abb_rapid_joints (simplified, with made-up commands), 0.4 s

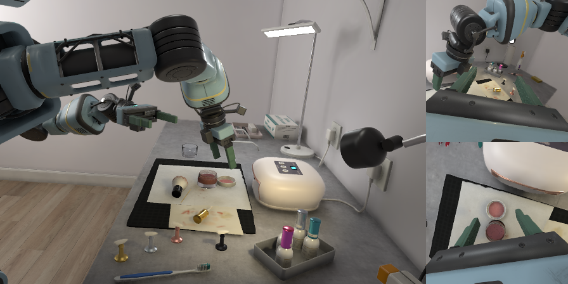R joints -37 141 48 86 -90 54 63, 648 -323 87, 33 -10 -94, -29 -96 0, 79. L joints 80 3 -60 91 -92 26 -39, 482 -226 204, 8 -100 1, -100 -8 2, 85. Torso joints 342. Camera -94 -929 433, 72 63 -29, 68 -73 7
T_ROB_R: MoveAbsJ [-37.0,140.9,48.1,86.0,-89.7,54.0,63.5], v10, fine, tool0;
T_ROB_R: g_MoveTo 78.6;
T_ROB_L: MoveAbsJ [79.7,3.3,-59.9,91.2,-91.8,26.5,-38.6], v10, fine, tool0;
T_ROB_L: g_MoveTo 85.0;
Set_torso [342.0];

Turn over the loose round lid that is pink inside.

T_ROB_R: MoveAbsJ [-45.1,143.6,48.4,79.7,-92.6,49.0,63.8], v200, fine, tool0;
T_ROB_R: g_MoveTo 71.7;
T_ROB_L: MoveAbsJ [79.7,3.3,-59.9,91.1,-91.7,26.5,-38.7], v10, fine, tool0;
